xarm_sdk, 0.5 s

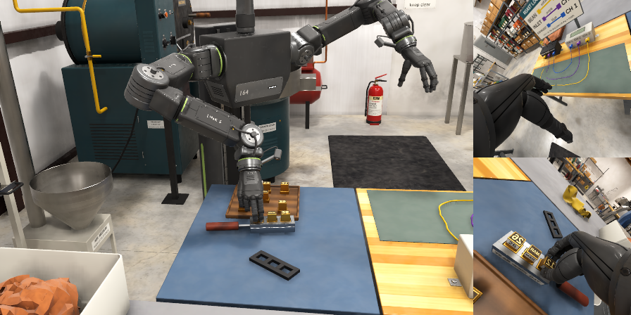R 502 -282 43, 2 4 -100, 83 -56 0, 16, tips 14 22 105, 20 50 106, 6 51 105, -8 36 47, -18 35 43. L 502 306 289, 0 0 -100, -100 0 0, 81, tips 13 10 103, 18 -89 104, 3 -89 105, -11 -90 102, -24 -88 86. Base. Camera 1324 -849 598, -79 49 -37, 54 84 -4
right.set_servo_cartesian([502.2, -282.1, 42.6, -179.8, -2.4, 55.7])
right.set_gripper_position(170)
right.move_thumb(13.6, 21.8, 104.8)
right.move_index(20.0, 50.5, 105.8)
right.move_middle(5.7, 50.6, 105.1)
right.move_ring(-8.5, 35.5, 47.0)
right.move_little(-18.1, 34.7, 42.9)
left.set_servo_cartesian([502.5, 306.2, 288.8, 179.9, -0.1, -89.9])
left.set_gripper_position(850)
left.move_thumb(12.6, 10.3, 103.3)
left.move_index(17.8, -89.0, 104.3)
left.move_middle(3.3, -89.5, 105.3)
left.move_ring(-10.6, -90.1, 102.1)
left.move_little(-23.6, -87.9, 85.8)
base.move(0.0, 0.0, 0.0)

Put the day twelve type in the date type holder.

right.set_servo_cartesian([526.1, -292.2, 78.4, -179.7, -2.1, 49.9])
right.set_gripper_position(492)
right.move_thumb(12.4, 6.1, 103.8)
right.move_index(19.9, 70.2, 104.8)
right.move_middle(5.7, 69.7, 105.0)
right.move_ring(-8.5, 34.5, 51.6)
right.move_little(-18.1, 33.2, 47.0)
left.set_servo_cartesian([502.2, 305.9, 289.2, 180.0, 0.0, -89.9])
